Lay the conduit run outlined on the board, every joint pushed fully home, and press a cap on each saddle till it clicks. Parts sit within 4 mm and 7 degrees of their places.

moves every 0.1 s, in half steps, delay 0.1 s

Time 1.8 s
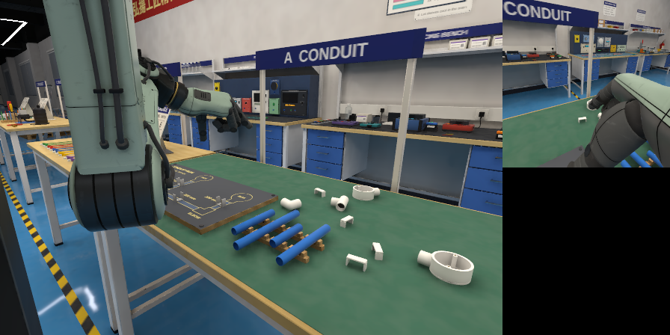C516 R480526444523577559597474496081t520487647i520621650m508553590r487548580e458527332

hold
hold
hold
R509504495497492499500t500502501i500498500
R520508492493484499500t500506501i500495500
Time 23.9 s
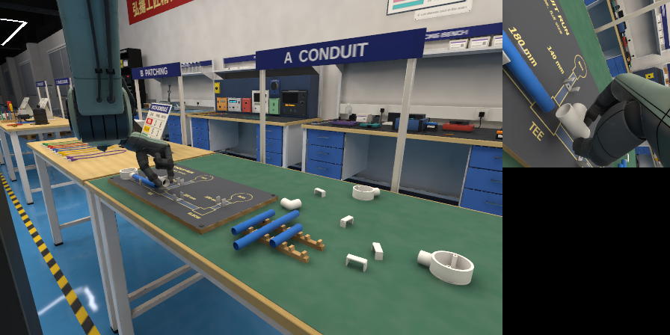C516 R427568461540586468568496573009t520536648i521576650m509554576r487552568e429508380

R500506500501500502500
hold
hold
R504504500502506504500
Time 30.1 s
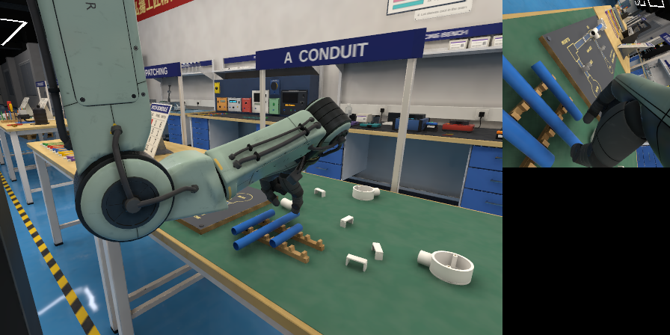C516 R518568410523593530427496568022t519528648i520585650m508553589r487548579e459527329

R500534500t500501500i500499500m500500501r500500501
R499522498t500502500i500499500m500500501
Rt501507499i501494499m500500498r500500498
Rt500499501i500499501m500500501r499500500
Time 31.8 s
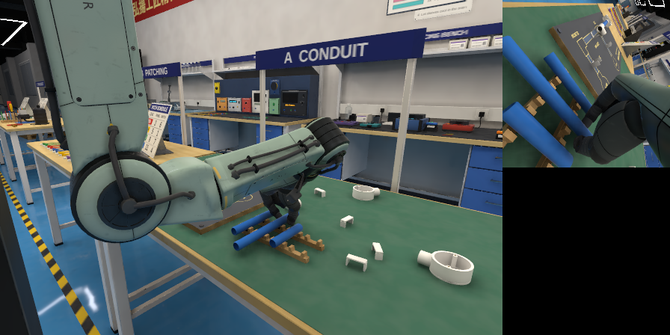C516 R518575410523593530427496568004t520540648i521574650m508552588r487548578e459527329

R499464503m500500496r500500497
R495440507500504500500m500500496r500500497
R486424512498510501500t503517494m500500496r500501497
R467436524498526501500m500500496r500501497
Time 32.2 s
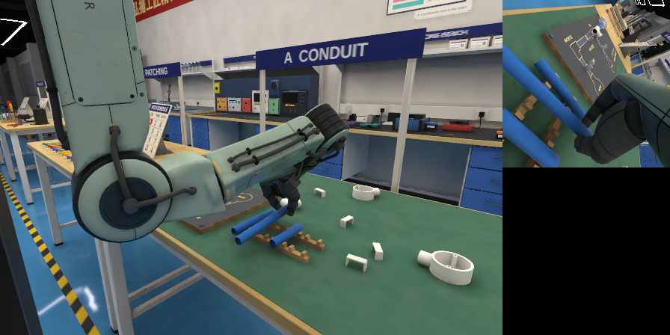C516 R517567411523593530428496569003t519540648i521573650m508552583r487548574e459527329

R449462537500542500500
R442482541502546499500m500500496r500501497
R442494536502544499500
R448500531502540499500
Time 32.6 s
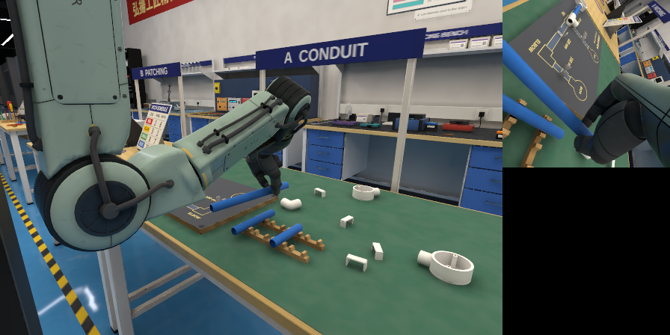C516 R508558417530593522448497586003t520541648i521573650m508552579r487550570e452527322

R452500529502536499500t502517495m500502499r500501498
R453500526503534501500
R452500525503534501500
R451500523502534499500
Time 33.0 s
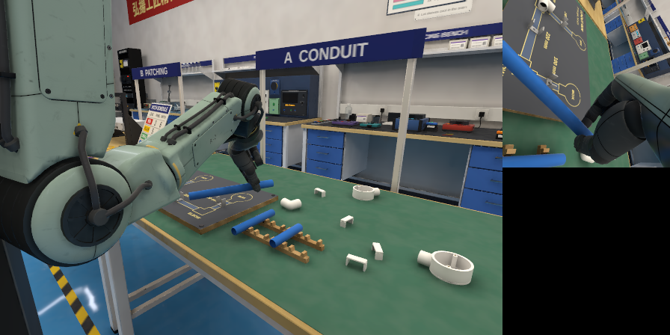C516 R496558424535593511479497598004t520541648i521573650m508554576r486551568e452526313

R451500523502534499500
R450500521502534499500
R449500519502534499500
R449500519501536502500
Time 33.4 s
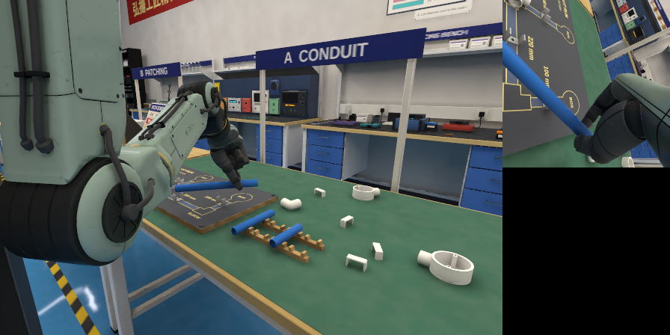C516 R487558428538593503502496600004t520541648i521573650m508554576r486551567e456526314

R445500519501538502500
R438500520500542500500
R433500519500546500500
R429500516499548503500
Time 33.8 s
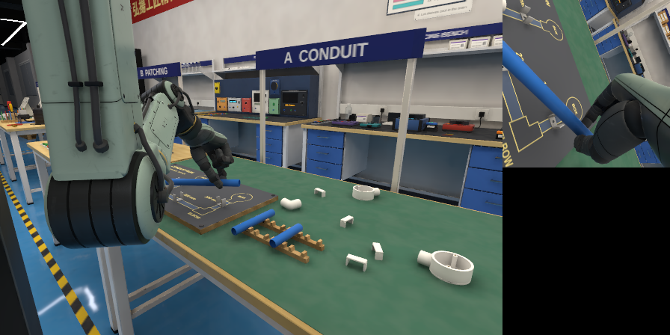C516 R474558431537592492531496595004t519541648i521573650m508554576r486551567e459527324

R430510513499548503500
R437528510498544501500
R454540506498530501500
R477540503498516501500
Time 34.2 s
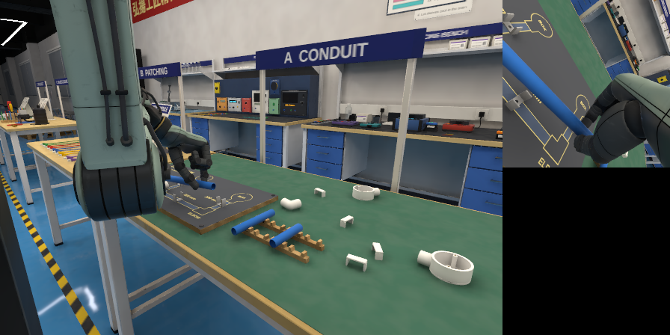C516 R459561433532593480562495578004t519541648i521573650m508554576r486551567e454527340

R493530499
hold
hold
R500500500
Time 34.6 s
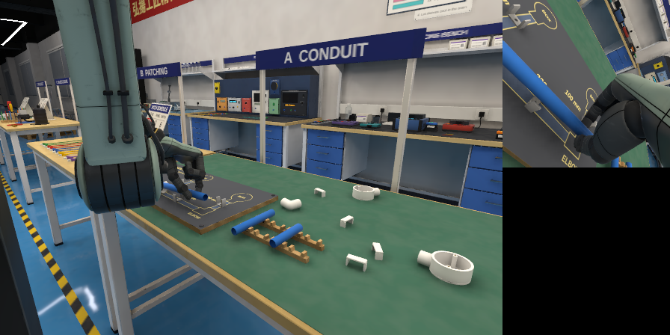C516 R456567434530592477568496573004t519541648i521573650m508554576r486551567e453526343

hold
R500508500501504502500
R501518502504510503500
R499526503505510504500
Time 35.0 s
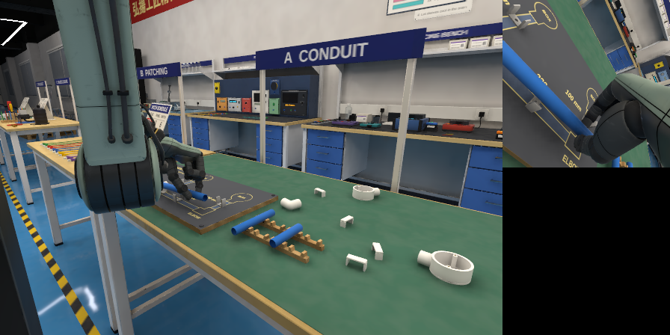C516 R456568434530593477569496573004t519541648i521573650m508554576r486551567e453526343

R498528501
R496524502
R494514505
R489506510
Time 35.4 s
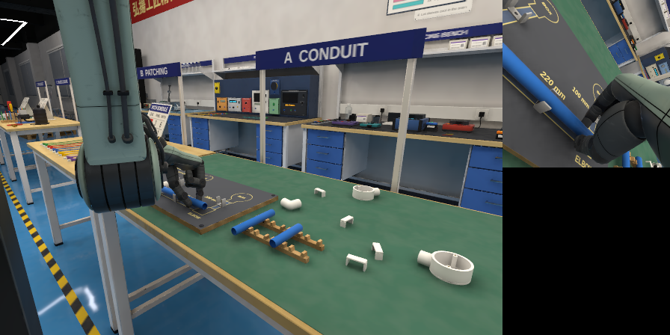C516 R455573434527594477572496569004t519541648i521573650m508554576r486551567e453526343

R487502514
R485500514
R483500515
R488500511t504517494r500501500
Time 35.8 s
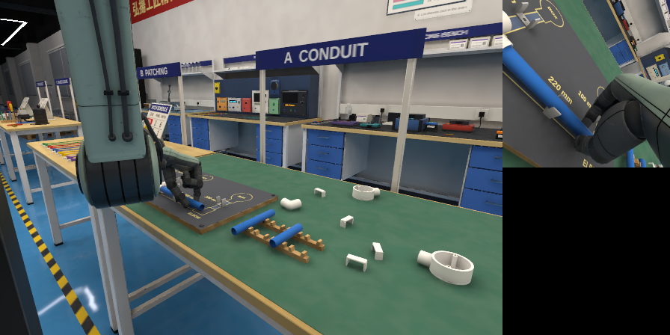C516 R452574437527594478572496569004t519541648i521573650m508554576r486551567e451525346

hold
hold
R497500504t503513496i502487496
R497502504t501504499i501496499
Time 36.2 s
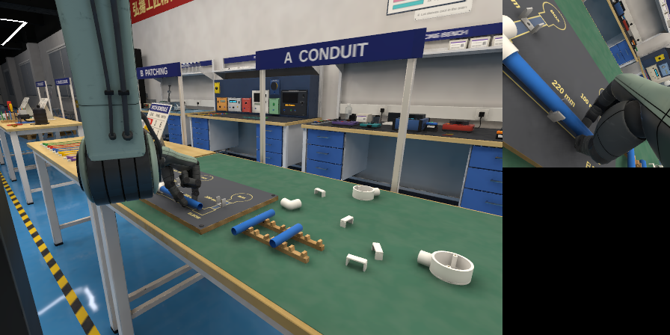C516 R451574438527594477572496569004t519541648i521573650m508554576r486552567e450525348

Rt500499500i500501500
hold
Rt501499500
Rt501499500i500501500
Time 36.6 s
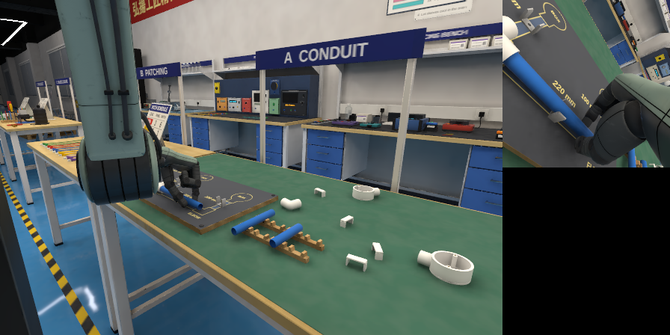C516 R451575438527594478572496569007t518539648i521575650m508554576r486552567e450525348

Rt501497500i500503500
R500498500t502491500i499507500m500499503r500498503
R500482500t502486501i499509500m500498505r500497507
R503460501t501489501i499506500m500498509r500497508
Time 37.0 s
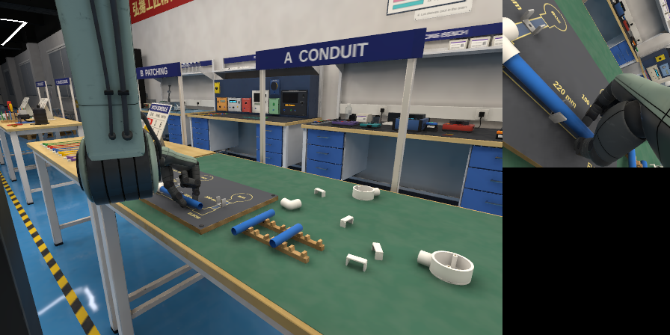C516 R451574438527594478572496569011t519536648i521579650m508554577r487551568e450525348

R511436503500494500500t500496500m500499509r500498507
R524422508500486500500m499500507r500500505
R552438514501472502500t500501500m499500503r500500504
R578466521502458504500m500501502
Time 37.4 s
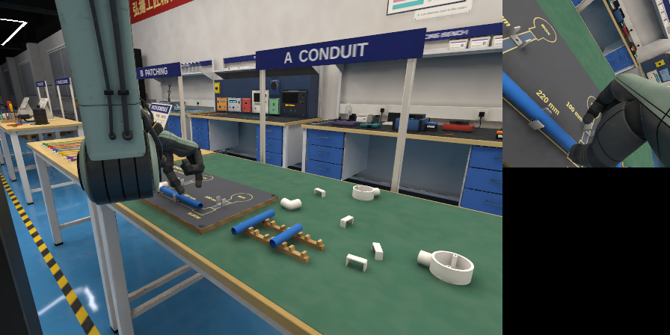C516 R453562439528594480568496573023t520527648i520585650m508552587r487548577e451525348

R589486520502452504500
R590496517503454505500
R585502513505456504500
R581502508504458503500
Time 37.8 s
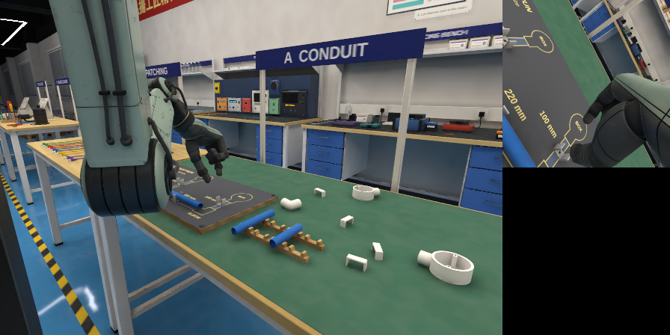C516 R471557444529595490540498591023t520527649i520585650m508552589r487548580e457527339

R578500503504460503500
R579500500504462503500
R578502498502464504500
R578502498500464504500
